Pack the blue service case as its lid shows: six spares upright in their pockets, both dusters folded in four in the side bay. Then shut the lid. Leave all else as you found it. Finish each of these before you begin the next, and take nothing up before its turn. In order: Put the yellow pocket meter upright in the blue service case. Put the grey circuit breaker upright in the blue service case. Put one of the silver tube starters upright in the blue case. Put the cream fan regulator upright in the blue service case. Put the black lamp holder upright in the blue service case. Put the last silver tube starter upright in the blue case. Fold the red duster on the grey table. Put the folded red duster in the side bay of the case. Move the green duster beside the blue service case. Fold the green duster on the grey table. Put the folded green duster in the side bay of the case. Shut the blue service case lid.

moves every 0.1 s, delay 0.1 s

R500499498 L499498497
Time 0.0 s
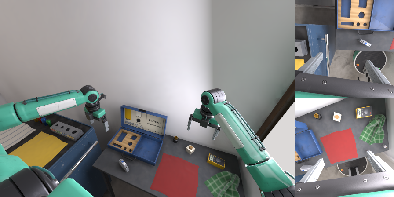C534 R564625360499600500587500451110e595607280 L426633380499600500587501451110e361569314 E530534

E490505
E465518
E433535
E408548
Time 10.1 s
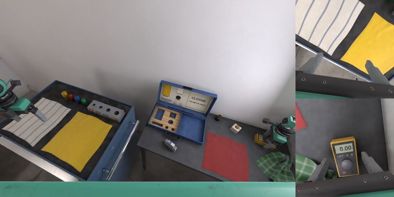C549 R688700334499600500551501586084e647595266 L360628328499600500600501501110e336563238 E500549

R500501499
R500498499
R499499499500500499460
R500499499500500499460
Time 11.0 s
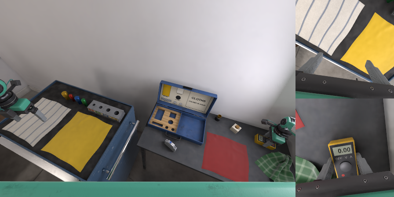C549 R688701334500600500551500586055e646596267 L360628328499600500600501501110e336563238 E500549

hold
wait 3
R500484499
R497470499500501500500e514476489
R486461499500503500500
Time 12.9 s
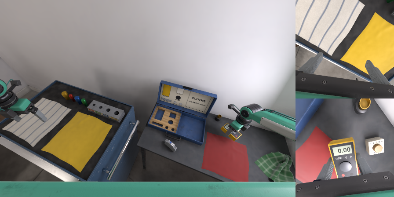C549 R629686344500600499584500554055e651588264 L360628328499600500600501501110e336562238 E500549

R446499520500513501500
R447499520500513501500
R447499520501513500500e478519528
R447499519501513500500e476518530
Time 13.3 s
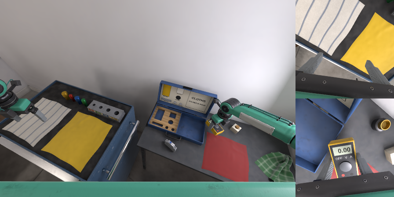C549 R603686354500600500594500534055e643597274 L360628328499600500600501501110e336562238 E500549

R446499519500513500500e472519530
R447499519500514500500e469519529
R448499520501513500500e467518529
R447499519501513500500e464517529
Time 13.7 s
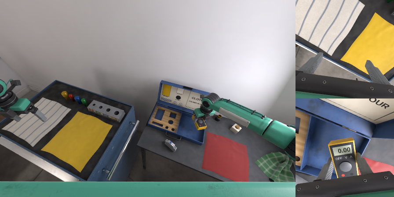C549 R580686362500600500599500514055e632605286 L360628328499600500600501501110e336563238 E500549

R447498519500513500500
R448498519500513501500
R448499519501513501500
R448499520501513500500
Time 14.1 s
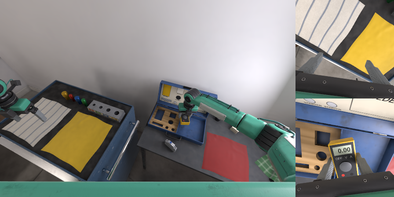C549 R557686371500600499600500495055e616611298 L360628327499600500600501501110e336562238 E500549

R447499520501513500500
R448499519501513500500e451504525
R449499519500513500500e450501524
R453502517500512500500e450500520
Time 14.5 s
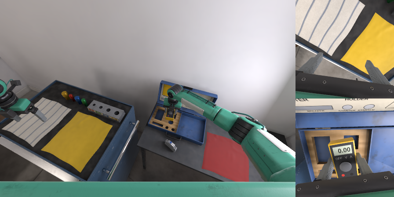C549 R534686380500600500597500475055e596615308 L361628327499600500600501501110e336562238 E500549

R461508514501510500500
R476514508501506500500
R492519502
R500514499
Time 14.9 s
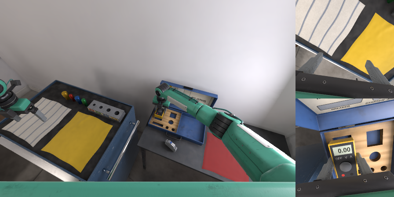C549 R520691385501600500593499463055e578616314 L361628327499600500600501501110e337562238 E500549

hold
hold
hold
hold
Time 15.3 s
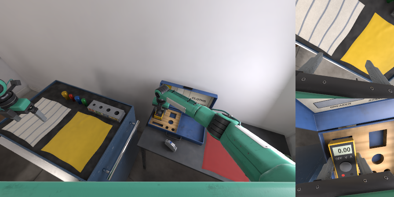C549 R519693385500600500593500463055e576617313 L361628327499600500600501501110e336562238 E500549

hold
R502498499
R503498499
hold
hold
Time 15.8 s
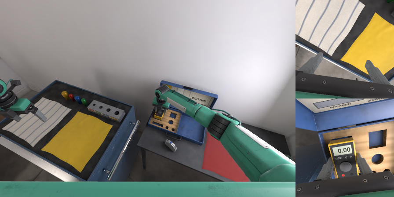C549 R520693385500600500593500463055e576617313 L361628327499600500600501501110e336562238 E500549

hold
R501500499
R500502499
R500504499
R501505499
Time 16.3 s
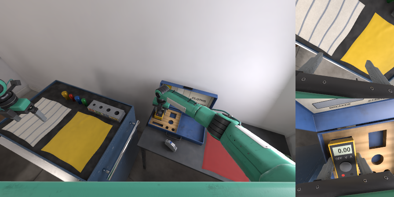C549 R520694385500600500593500463055e576617313 L361628327499600500600501501110e336562238 E500549

R501505499
R501504499
R501504499
R501505499
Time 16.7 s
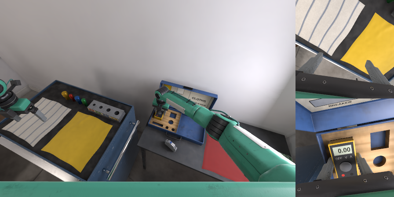C549 R520696385500600500593500463055e575618313 L361628327499600500600501501110e336562238 E500549

R501504499500500500500
R501504499
R501504499
R501502499
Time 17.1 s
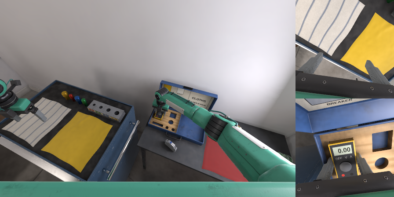C549 R520699385500600500593500463055e573618313 L361628327499600500600501501110e336562238 E500549

hold
hold
R501499499500500500500
hold
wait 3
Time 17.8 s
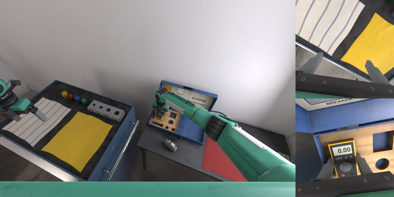C549 R520699385500600500593500463055e573618313 L361628327499600500600501501110e336562238 E500549

R501499499500500500514
R501499499500500500506
hold
hold
R501492499
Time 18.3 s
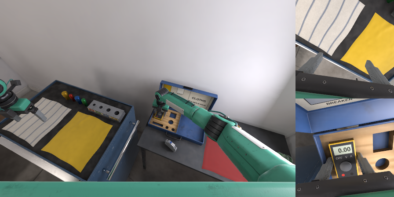C549 R520699385500600500593500463061e573618313 L361628327499600500600501501110e336562238 E500549

R501479499
R502465496
R502455490500499500500
R505458479500492500497
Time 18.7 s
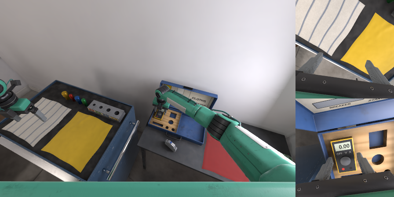C549 R520691384500600500593500463061e577617313 L361628327499600500600501501110e337562238 E500549

R509472465500480500507e536495492
R512487453499471500497
R513495447499468500500
R513499444499468500497
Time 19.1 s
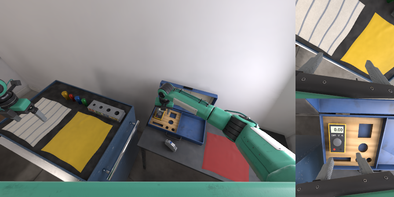C549 R523679371500600501599500488055e593615309 L361628327499600500600501501110e336562238 E500549

R514501442499468500500
R514500443499468500497
R514500442499468500500e532493483
R513503444499469500497
